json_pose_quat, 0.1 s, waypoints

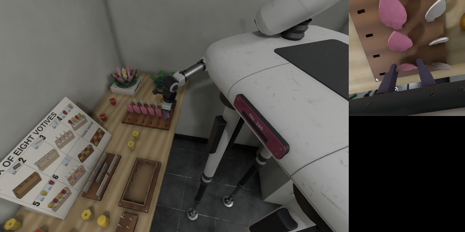R 509 253 46, 7 13 -99, 88 -48 0, 41. Base. Camera -153 407 768, 65 -20 -74, -30 -95 0
{"arm": {"position": [0.509, 0.253, 0.046], "rotation": [0.037, -0.859, -0.507, -0.062], "gripper": 0.041}, "base": [0.000, 0.000, 0.000]}

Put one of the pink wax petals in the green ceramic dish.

{"arm": {"position": [0.519, 0.250, 0.076], "rotation": [0.034, -0.862, -0.503, -0.058], "gripper": 0.038}}
